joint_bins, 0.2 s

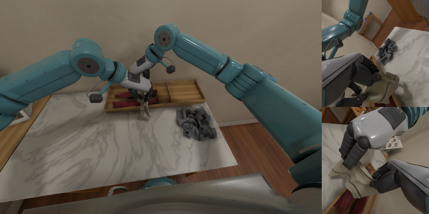R joints 83 16 -65 83 82 -71 -35, 534 28 1033, 22 0 -97, -3 100 -1, 0, tips 16 45 122, 24 55 125, 4 52 123. L joints 84 34 -71 114 81 -66 -16, 442 26 1033, 23 0 -97, -2 100 -1, 0, tips 15 -43 123, 23 -55 125, 5 -53 125. Torso joints 309. Base. Camera 141 -8 1357, 60 -8 -79, -13 -99 0

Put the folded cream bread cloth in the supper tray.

127 129 129 128 129 128 127 0 128 128 128 128 128 128 128 128 128 129 126 127 126 127 127 129 0 128 128 128 128 128 128 128 128 128 128 133 112 126
